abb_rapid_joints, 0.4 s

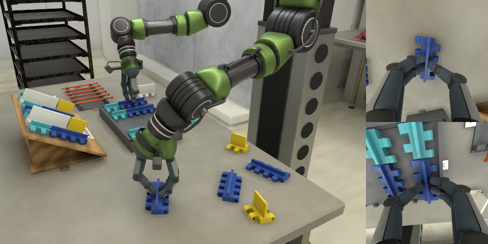R joints 15 -7 94 39 -96 78, 403 -236 61, 0 -1 -100, -4 -100 1, 12, tips 0 -15 145, 12 14 146, -12 14 146. L joints 10 6 75 31 -51 128, 544 256 31, 0 0 -100, 88 -48 0, 2, tips 0 9 145, 12 -10 146, -12 -10 146. Torso joints 826. Base. Camera 802 807 482, -46 -78 -42, -86 50 1
T_ROB_R: MoveAbsJ [14.8,-7.4,94.5,38.5,-95.5,78.2], vmax, fine, tool0;
T_ROB_R: g_MoveTo 12.3;
T_ROB_R: Set_thumb [0.0,-15.4,145.2];
T_ROB_R: Set_index [11.5,13.7,145.8];
T_ROB_R: Set_middle [-11.5,14.3,146.2];
T_ROB_L: MoveAbsJ [9.8,5.8,74.8,30.9,-51.5,128.1], vmax, fine, tool0;
T_ROB_L: g_MoveTo 1.8;
T_ROB_L: Set_thumb [0.0,8.6,144.6];
T_ROB_L: Set_index [11.5,-10.3,146.1];
T_ROB_L: Set_middle [-11.5,-10.4,146.0];
Set_torso [825.6];
Set_base [0.0,0.0,0.0];

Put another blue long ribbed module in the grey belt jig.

T_ROB_R: MoveAbsJ [15.1,-7.4,97.1,38.8,-96.9,80.8], vmax, fine, tool0;
T_ROB_R: g_MoveTo 23.6;
T_ROB_R: Set_thumb [0.0,-22.4,145.5];
T_ROB_R: Set_index [11.5,21.1,146.2];
T_ROB_R: Set_middle [-11.5,21.3,146.7];
T_ROB_L: MoveAbsJ [3.9,0.5,91.4,27.6,-61.9,133.9], vmax, fine, tool0;
T_ROB_L: g_MoveTo 0.0;
T_ROB_L: Set_thumb [0.0,1.8,141.7];
T_ROB_L: Set_index [11.5,-4.8,144.1];
T_ROB_L: Set_middle [-11.5,-5.0,144.0];
Set_base [0.1,0.0,0.0];
